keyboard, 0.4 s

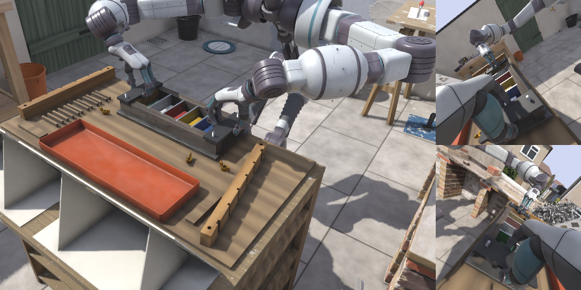R -246 667 1210, 7 100 -5, 81 -8 -58, 49, tips 21 23 153, 30 92 154, 6 93 154. L 57 666 998, -7 100 4, 82 8 -57, 49, tips 21 -24 153, 30 -93 155, 6 -93 155. Base. Camera 1571, 3 60 80, 100 -4 0

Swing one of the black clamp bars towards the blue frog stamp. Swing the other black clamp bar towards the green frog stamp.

R> d1 r29 e1 x15 L> a1 r28 w1 q1 x15
